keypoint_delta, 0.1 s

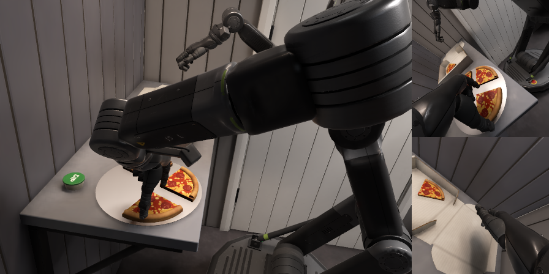R -1 326 1077, 0 100 0, -100 0 9, 0, tips 65 96 80, 23 80 105, 5 84 111, -13 78 106, -32 69 91. L -56 404 485, 1 100 1, -25 1 -97, 60, tips 15 4 125, 15 -98 126, 6 -43 75, -10 -40 66, -21 -39 59. Base. Camera 1248, 6 47 88, 99 -12 0

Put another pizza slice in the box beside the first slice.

R500500500t499500499i500500501r500500500l500501501 L499520501500500505501500496t500499500i500500500m500500500r500500500l500501501 B500500500
